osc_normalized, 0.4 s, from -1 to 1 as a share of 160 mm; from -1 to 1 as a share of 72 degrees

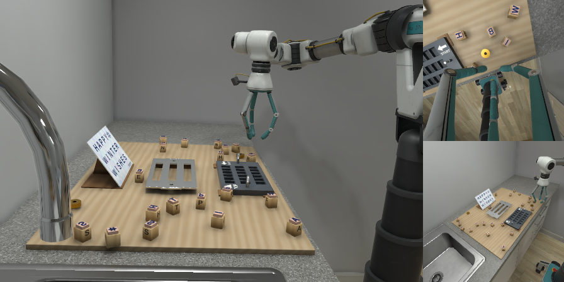R 429 -201 90, 0 0 -100, -78 -62 0, 36, tips 0 -25 200, 21 12 199, -21 12 199. Base. Camera 636 959 360, -5 -97 -25, -100 4 5

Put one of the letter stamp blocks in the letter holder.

[0.085, 0.193, -0.056, -0.004, 0.003, 0.174, 0.58, 0.000, 0.000, 0.000, 0.000, 0.000, 0.000, 0.000, 0.000, 0.000, 0.000, 0.000, 0.000]
